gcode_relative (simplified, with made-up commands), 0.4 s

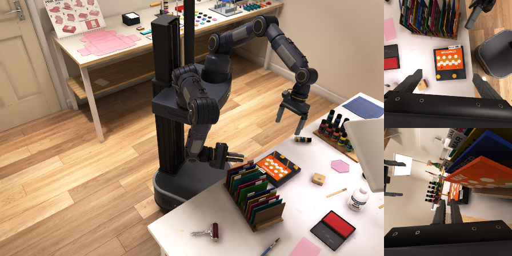R 384 -296 840, 86 47 -18, 4 -43 -90, 10. L 536 -174 997, -7 -33 -94, -80 59 -14, 110. Base. Camera 623 -1262 1826, -35 69 -64, 89 45 0

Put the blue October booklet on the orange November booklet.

T1 G91 G1 X-10.1 Y-41.8 Z33.3 A-19.4 B-2.1 C14.3 S9.9
